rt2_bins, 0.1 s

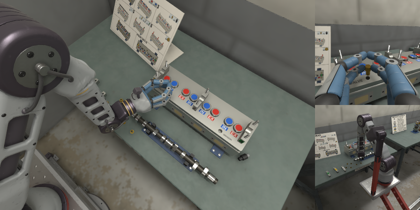R 844 -43 1052, 95 -30 -4, -30 -95 2, 0, tips 19 -7 146, 18 6 146, -18 15 147, -18 -13 147. Base. Camera 558 -249 1639, 32 28 -91, 65 -76 -1

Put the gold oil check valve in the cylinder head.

0 128 128 126 128 128 128 255 128 128 128 128 128 128 128 128 128 128 128 128 128 128 128
